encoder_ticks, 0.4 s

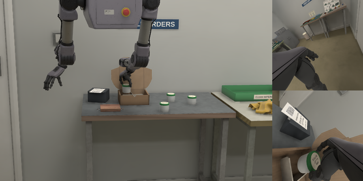R joints 6 -4 77 1 -37 -38, 548 -243 122, 26 -28 -92, 87 49 10, 38, tips 15 9 124, 23 80 126, 5 44 63, -12 42 56, -28 40 51. L joints 17 1 78 146 104 -68, 478 280 151, 13 1 -99, 44 -90 4, 96, tips 15 12 123, 26 -105 124, 5 -106 125, -16 -106 122, -40 -102 103. Torso joints 754. Base. Camera -1981 490 671, 93 -30 -22, -30 -95 1
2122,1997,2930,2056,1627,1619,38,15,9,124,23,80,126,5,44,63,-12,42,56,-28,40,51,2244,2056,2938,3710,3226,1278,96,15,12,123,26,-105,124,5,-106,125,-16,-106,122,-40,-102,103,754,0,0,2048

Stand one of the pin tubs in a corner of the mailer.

2150,2005,2796,2078,1733,1602,23,16,23,123,22,65,124,5,44,62,-12,42,56,-27,39,51,2245,2056,2937,3710,3226,1279,96,15,12,123,26,-105,124,5,-106,125,-16,-106,122,-40,-102,103,754,0,0,2048
